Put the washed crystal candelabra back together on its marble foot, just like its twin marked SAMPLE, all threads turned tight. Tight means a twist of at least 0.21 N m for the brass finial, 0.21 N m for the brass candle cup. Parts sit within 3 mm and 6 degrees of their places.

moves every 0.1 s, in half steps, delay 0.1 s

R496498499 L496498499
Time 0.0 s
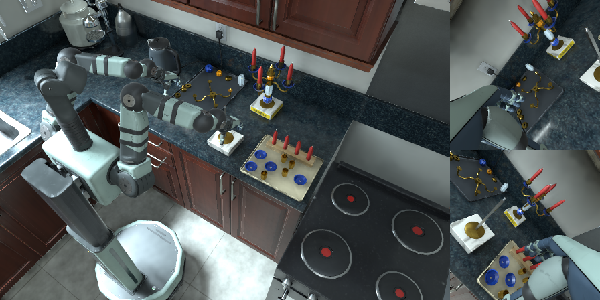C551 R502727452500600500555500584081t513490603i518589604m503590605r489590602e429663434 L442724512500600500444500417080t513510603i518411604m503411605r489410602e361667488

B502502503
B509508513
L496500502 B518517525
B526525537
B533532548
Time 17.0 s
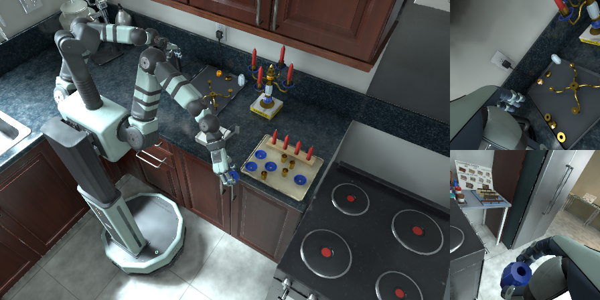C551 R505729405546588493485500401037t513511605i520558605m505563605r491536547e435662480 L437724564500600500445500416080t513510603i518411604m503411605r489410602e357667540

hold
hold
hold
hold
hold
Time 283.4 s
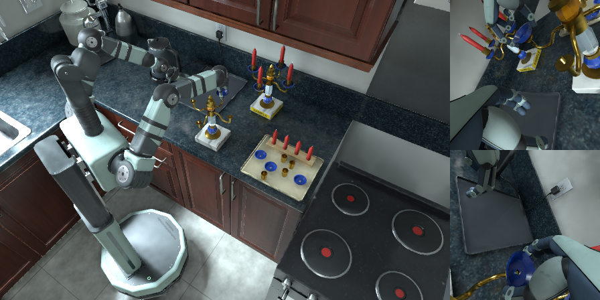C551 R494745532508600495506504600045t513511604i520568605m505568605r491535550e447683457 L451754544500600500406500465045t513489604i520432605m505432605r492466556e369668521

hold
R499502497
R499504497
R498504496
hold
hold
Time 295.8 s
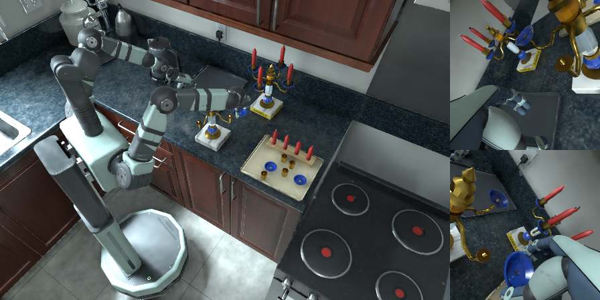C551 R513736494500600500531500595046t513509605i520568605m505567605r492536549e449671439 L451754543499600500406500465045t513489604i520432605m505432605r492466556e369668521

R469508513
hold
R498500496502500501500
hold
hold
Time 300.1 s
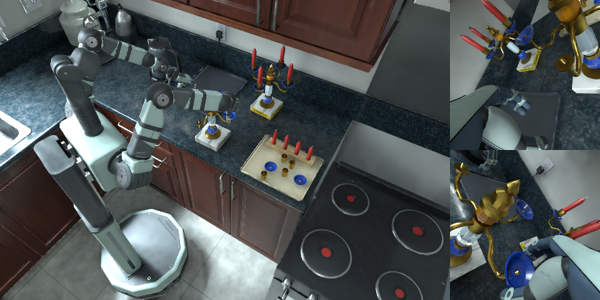C551 R503747498500600500523500597048t512508605i520568606m505568605r492536549e445672445 L451754544499600500406500465045t513489604i520432605m505432605r492466556e369668521

Rt500499500i500501500m500501500
Rt500497500i500503500m500503500
Rt500493500i500508500m500508500r500499502
Rt500490500i500511500m500511500r500499504
Rt500490500i500510500m500511500r500499504
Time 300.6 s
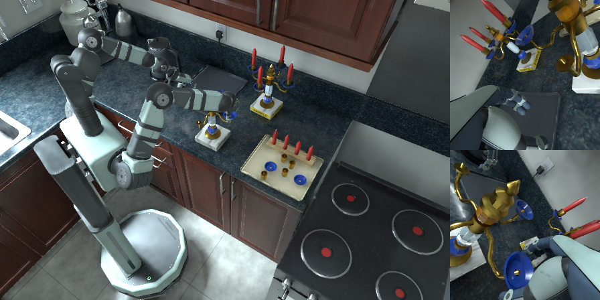C551 R503747498500600500523500597059t512502605i520574606m505574605r492535550e445672445 L451754544499600500406500465045t513489604i520432605m505432605r492466556e369668521

Rt500495500r500499504
hold
hold
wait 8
R498488499
R499476497
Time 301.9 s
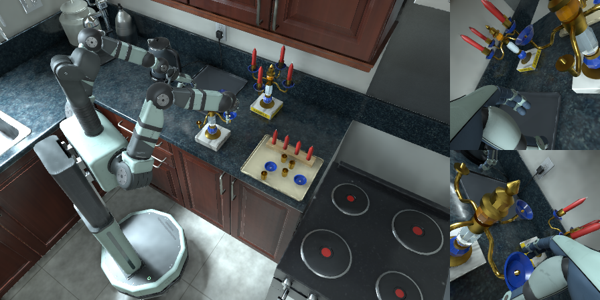C551 R503747498500600500523500597075t512495605i520582606m505583605r492534555e445672445 L451754544499600500406500465045t513489604i520432605m505432605r492466556e369668521

R502462497
R512458493
R542486487
R573522481
R589544475
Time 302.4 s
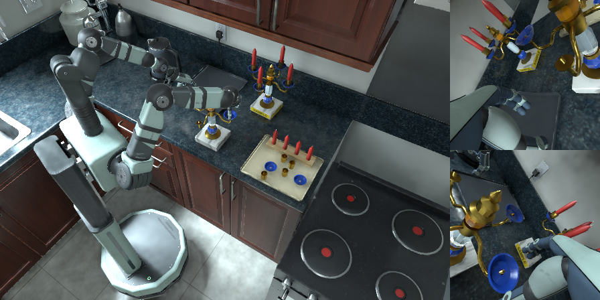C551 R507740497500600500523500597075t512495605i520582606m505583605r492534555e448671442 L451754544500600500406500465045t513489604i520432605m505432605r492466556e369668521

R591548472
R584550465
R574550461
R563554453
R554560447
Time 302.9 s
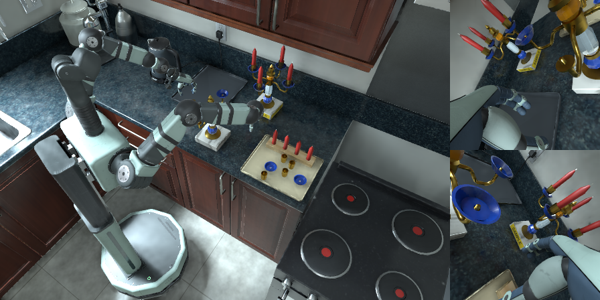C551 R530752489499600500523500597074t512495605i520582606m505583605r492534555e469685436 L452755544499600500406500465045t513489604i520432605m505432605r492466556e369668521

R546564442
R539568437498500499500
R533570433
R529568431
R526562436
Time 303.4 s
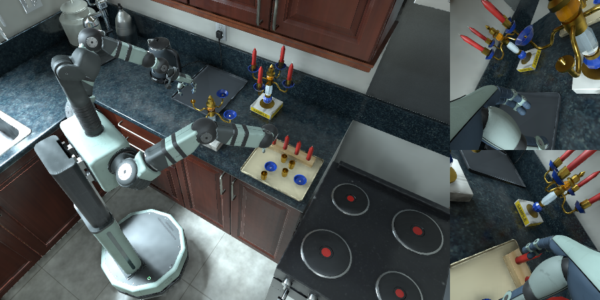C551 R543770474500600500523500597074t512496605i520582606m505583605r492534555e481698428 L452755543499600500406500465045t513489604i520432605m505432605r492466556e369668521

R523556443
R516542458
R508524474
R501508488
hold
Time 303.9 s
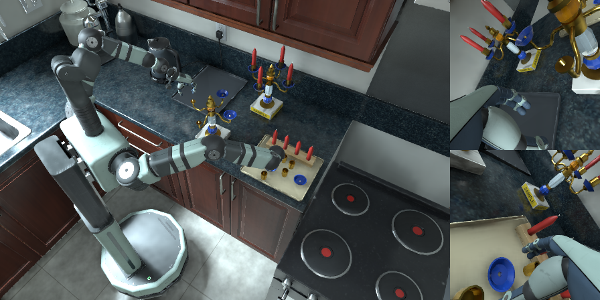C551 R549783461500600500523500597074t512496605i520582606m505583605r492534555e487709421 L452754543499600500406500465045t513489604i520432605m505432605r492466556e369668521

R494498501
hold
hold
hold
hold
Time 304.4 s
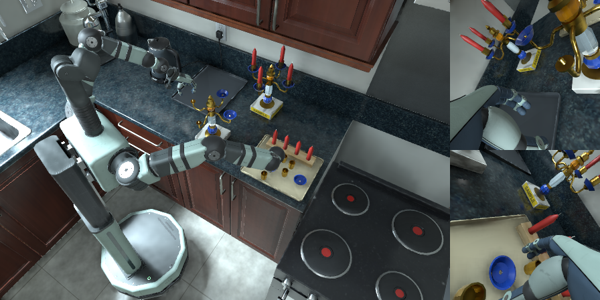C551 R549784460500600500523500597074t512496605i520582606m505583605r492534555e487710420 L452754543499600500406500465045t513489604i520432605m505432605r492466556e369668521

R494496501
hold
hold
hold
R497506505t500501500i500498500m500497500
R497516508t500503500i500497500
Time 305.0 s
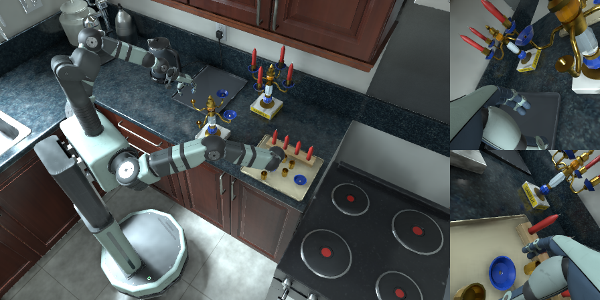C551 R549784461500600500523500597074t512496605i520582606m505583605r492534555e487709421 L452754543499600500406500465045t513489604i520432605m505432605r492466556e369668521

R498526513m500497500
R499532516t500502500
R497536512t500502500i500499500m500498500
R497532505t500499500m500499500
R497528501i500501500
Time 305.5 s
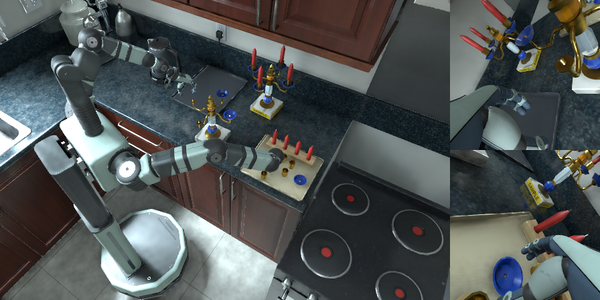C551 R550791464500600500523500597067t512499605i520579606m505579605r492534555e488716422 L452754543499600500406500465045t513489604i520432605m505432605r492466556e369668521

R496522499t500503500i500498500m500498500r500500499
R494516498t500505500m500497500r500500497
R496508499m500498500
R496504499t500498499i500501500m500502500r500500502
Ri500502500r500500503
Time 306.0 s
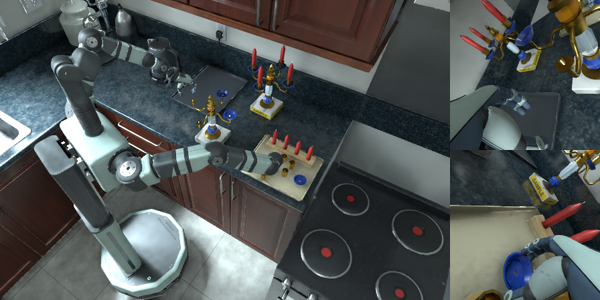C551 R550797464500600500523500597061t512503605i520577606m505576605r492534553e489720422 L452754543499600500406500465045t513489604i520432605m505432605r492466556e369668521

Rm500504500
hold
Rt500502500i500499500m500499500
Rt500506500i500496499m500495500
hold
R496498499t500506500i500496500m500495500
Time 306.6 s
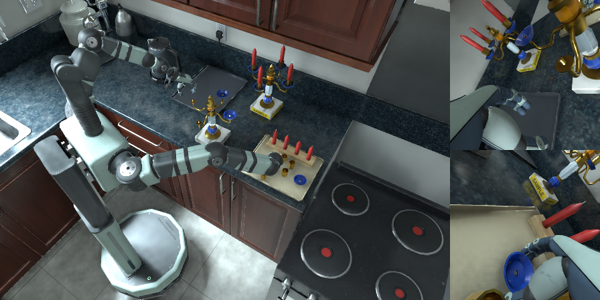C551 R550797464500600500523500597063t512502604i520577605m505578605r492534556e489720422 L452754543499600500406500465045t513489604i520432605m505432605r492466556e369668521

R496498499t500506500i500494500m500495500
Rt500505500i500494500m500495500
Rt500505500i500494500m500495500
Rt500499500i500499500m500495500
Rt500499500m500495500
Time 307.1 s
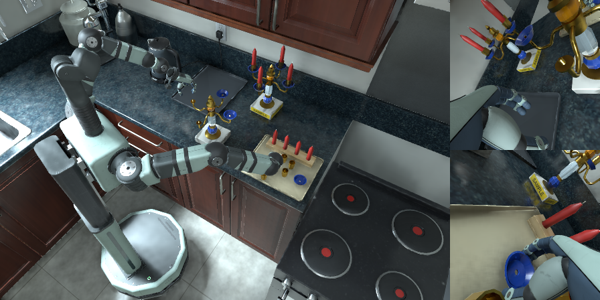C551 R550797464500600500523500597049t512509604i520570605m505571605r492534556e489720422 L452754543499600500406500465045t513489604i520432605m505432605r492466556e369668521

Rt500501500i500499500m500500501
Rt501508500i500497500m500499500r500500499
Rt501509500r500500497
Ri500497500
Rt500506500i499496500m500498500
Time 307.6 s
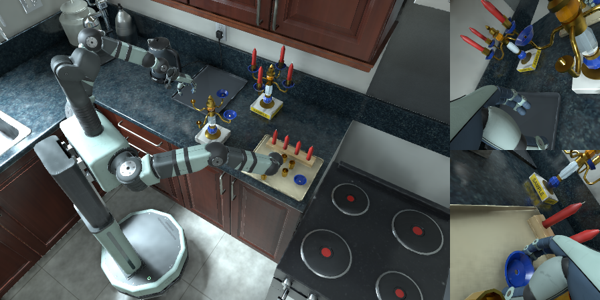C551 R550797464500600500523500597046t513510604i520569605m505569605r492534554e489720422 L452754543499600500406500465045t513489604i520432605m505432605r492466556e369668521

Rr500500498
Rr500500498
hold
hold
Rm500497500r500501499
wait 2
R496494499 L491508496501504498500
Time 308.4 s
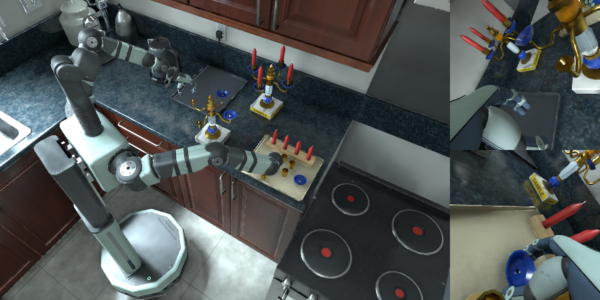C551 R550797464500600500523500597045t513511605i520568605m505568605r492535550e489720422 L452754543499600500406500465045t513489604i520432605m505432605r492466556e369668521

R496488499 L483522489501510498500
R494480501 L470540480498516499500
R494472501 L460558473500524500500
R494454501 L455570467500528500500
R492436504 L454570464500528500500e498528542
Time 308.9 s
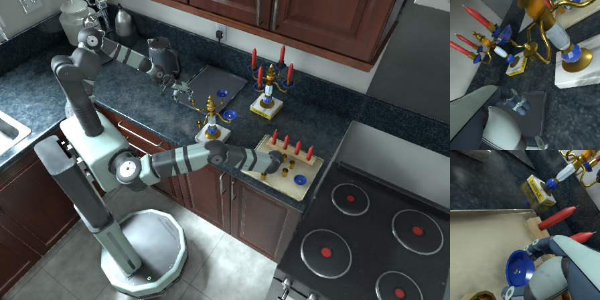C551 R550793464500600500523500597045t513510605i520568605m505568605r492535550e489717422 L445764539500600501402500479045t513489604i520432605m505432605r492466556e368669525

R482426524500494500500 L456564468500526500500
R466426544500488500500 L463552476500522500500
R452430564500484500500 L473538482500516500500
R444436576500482500500 L483522489500510500500
R442442579500480500500 L490510493
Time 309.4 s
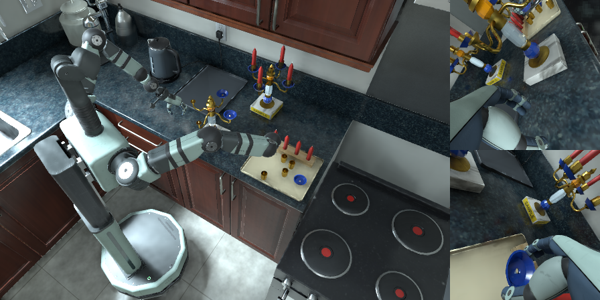C551 R543775474500600500514500599045t513510605i520568605m505568605r492535550e484705426 L437778532500600501400500498045t513489604i520432605m505432605r492466556e367675533

R442442579500480500500
R442442579500480500500
R443440578500480500500t499506499i501497500r500500499
R443442578500480500500
R445442579502480501500
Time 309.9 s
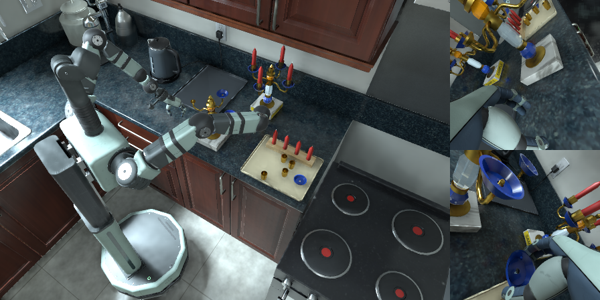C551 R528760496500600500496501600045t512511604i520568605m505568605r492535550e478697436 L436779531500600501400500499045t513489604i520432605m505432605r492466556e367676534

R443444578502480501500
R443444578500480500500
R442442579500480500500
R442444577500480500500
R440448568502480501500t501505500i499496500
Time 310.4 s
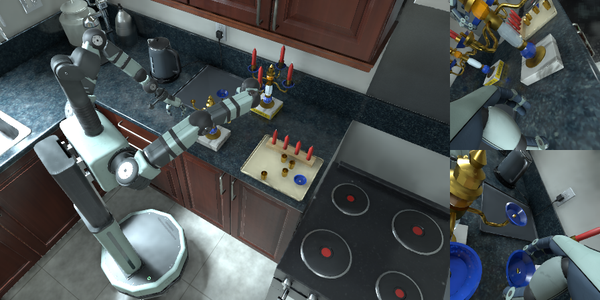C551 R514745517500600500477500597044t511511604i521568605m505568605r492535549e476702443 L436779531500600501400500499045t513489604i520432605m505432605r492466556e367676534

R436452560502480501500
R427460548500480500500
R417470534501480498500
R411482518501480498500e474472514 L498498499
R406490504501480498500
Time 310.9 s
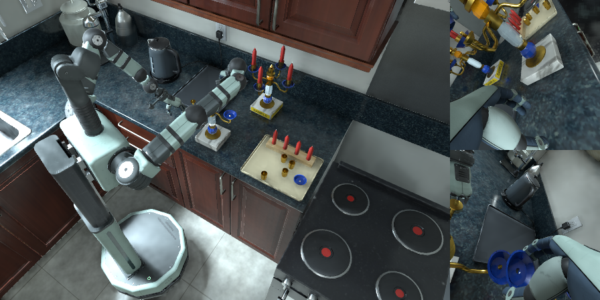C551 R496735531500600500460500592044t512511604i520568605m505568605r492535549e471704452 L436779532500600500400500499045t513489604i520432605m505432605r492466556e367676534

R397502492500478500500
R392508478502480501500
R396510472501482503500
R408506472501484503500e430436497
R431506481499488502500e456460494
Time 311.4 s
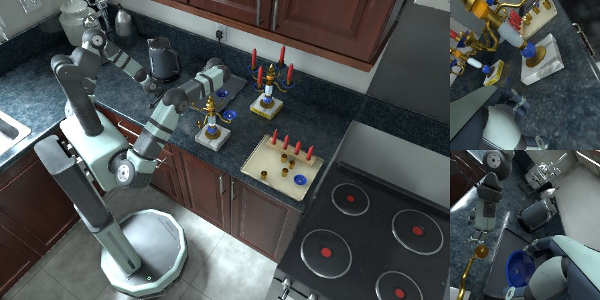C551 R470736528500600500444500583044t512511604i520568605m505568605r492535549e455685453 L436779532500600500400500499045t513489604i520432605m505432605r492466556e367676534

R457506486500492500500t502506500i499497500m500498499
R481504492
hold
hold
hold
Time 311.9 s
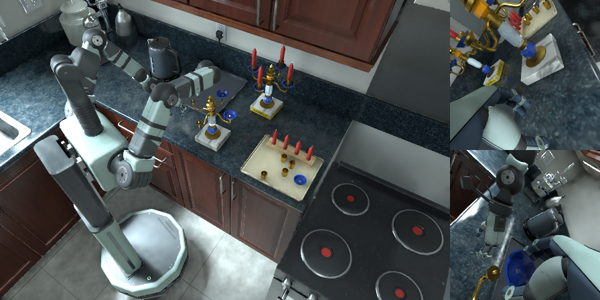C551 R463737526500600500440500580045t513511604i520568605m505568605r492535549e447679452 L436779532500600500400500499045t513489604i520432605m505432605r492466556e367676534

hold
hold
R499498494 L499498497
R500498493t499505500 L501498496
hold
hold
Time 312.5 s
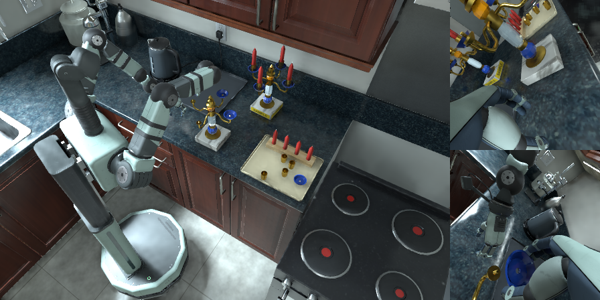C551 R463737526500600500440500580045t513511605i520568605m505568605r492535549e447678452 L436779531500600500400500499045t513489604i520432605m505432605r492466556e367676534

hold
R494510494498500499500
R492520490498500496500
R491526489496500495500
R489528488496500495500e486496503
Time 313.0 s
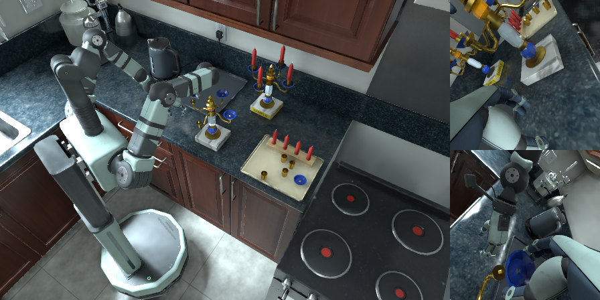C551 R462740525502600499440502580045t512510605i520568605m505568605r492535549e445678453 L436779531500600500400500499045t513489604i520432605m505432605r492466556e367676534

R491524489496500495500e490496501
R494514491
R496506495
R498502496
hold
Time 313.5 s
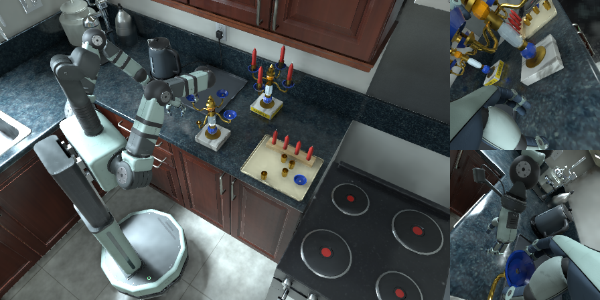C551 R460744523504600497440505580045t512510605i520568605m505568605r492535549e442676453 L436779531500600501400500499045t513489604i520432605m505432605r492466556e367676534

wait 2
R499500497
R498502499e511502495
R498504499e512500493
R498504496e507502497
R499504494e503504502
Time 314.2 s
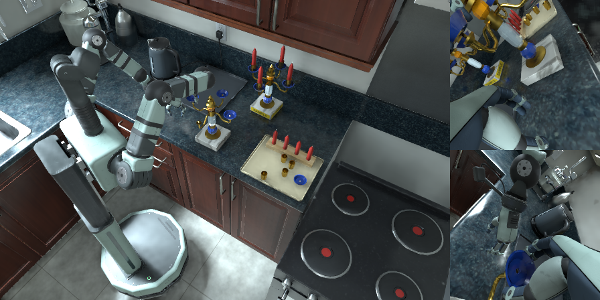C551 R460745523504600497440505580045t512510605i520568605m505568605r492535549e443676452 L436779531500600500400500499045t513489604i520432605m505432605r492466556e367676534

Re503506502
hold
hold
R499498497
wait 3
R499500497
hold
hold
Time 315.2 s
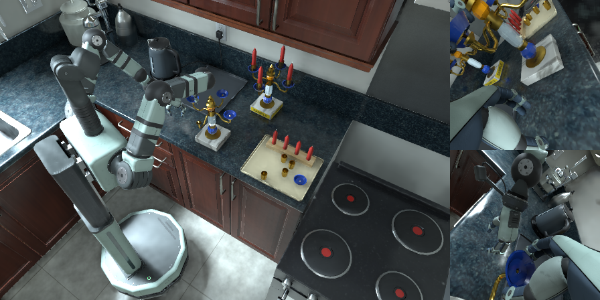C551 R460746523504600497440505580045t512510605i520568605m505568605r492535549e442676453 L436779531500600500400500499045t513489604i520432605m505432605r492466556e367676534

hold
R499502497
R499504497
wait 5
R499502497
R499504497
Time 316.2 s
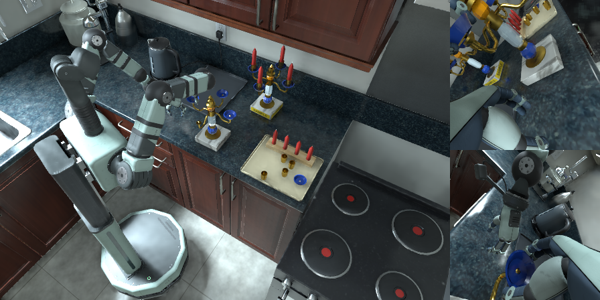C551 R460746523504600497440505580045t512510605i520568605m505568605r492535549e443677453 L436779531500600500400500499045t513489604i520432605m505432605r492466556e367676534

hold
R499502497
hold
hold
R498498496t501506499i500496499m500498500
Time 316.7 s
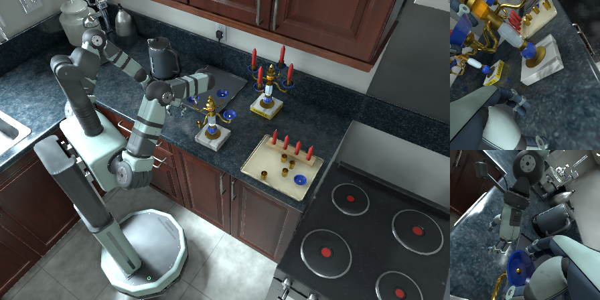C551 R461747523504600497441505580043t512512605i520568605m505567605r492535549e443677453 L436779531500600500400500499045t513489604i520432605m505432605r492466556e367676534

hold
Rt500503500i500497500
Rt500500501i500500501m500500499
Rt500499501i500501501m500501500
Rt500499500i500501500
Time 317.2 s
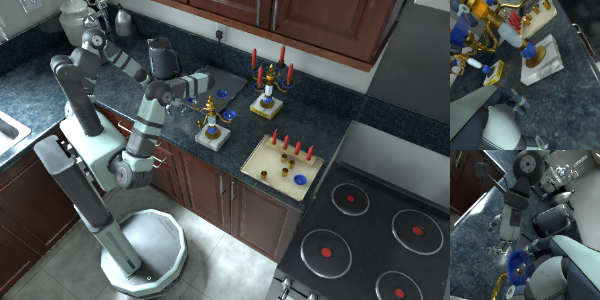C551 R460747523504600497440505580042t512512605i520568605m505566604r492535549e442677453 L436779531500600500400500499045t513489604i520432605m505432605r492466556e367676534

Rt500499500m500502501
Rt500499500i499501500m500502500
Rt500497500i499503500m500504500
Rt500493500i500507500m500507500r500500502
Rt501490500i500509500m500509500r500499504
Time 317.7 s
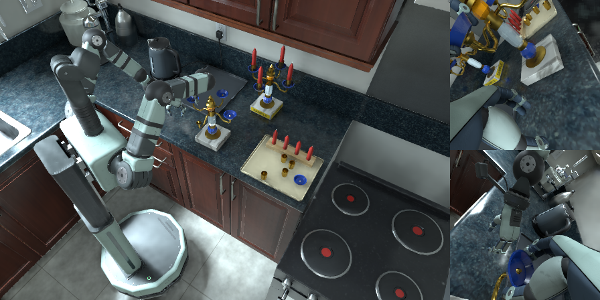C551 R460747523504600497440505580048t512510605i519571605m505570605r492535549e442677453 L436779531500600500400500499045t513489604i520432605m505432605r492466556e367676534

Rt501488500i500510500m500511500r500499504
Ri500507500r500499504
hold
hold
hold
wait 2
